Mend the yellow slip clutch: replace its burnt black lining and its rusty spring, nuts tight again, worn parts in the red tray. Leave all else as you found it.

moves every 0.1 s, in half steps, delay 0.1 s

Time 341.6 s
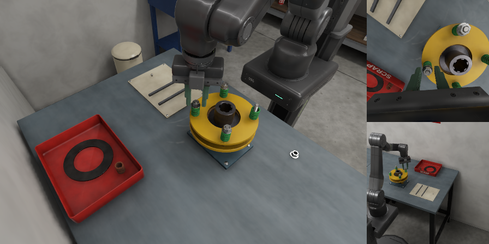C550 R510607353500600500599500489029e572495397

R540458495500470500500
R574466488500444500503
R600478481500426500500
R614492479500416500500
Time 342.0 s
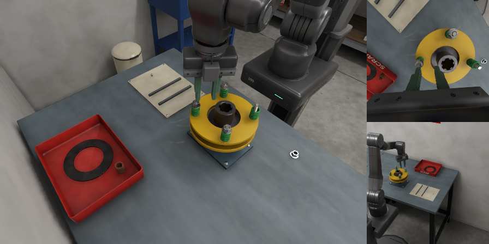C550 R518599351500600500599500511029e579492401

R618504478498412499500
R620514479499412497500
R618524478501412498500
R617534478500412500500
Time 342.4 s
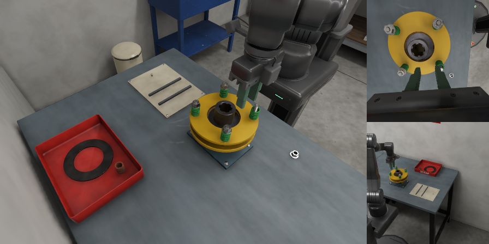C550 R547601345500600500567500574032e592488406

R612546478498412499500
R607556480499412497500
R597570482501412498500
R585584485501412498500
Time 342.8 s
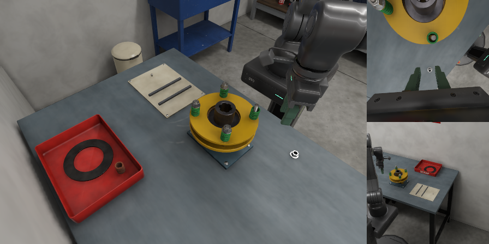C550 R568609341499600500515500599032e597489403

R566596487499416497500
R546598491499422497500
R526582497500438500500
R511556501500458500500
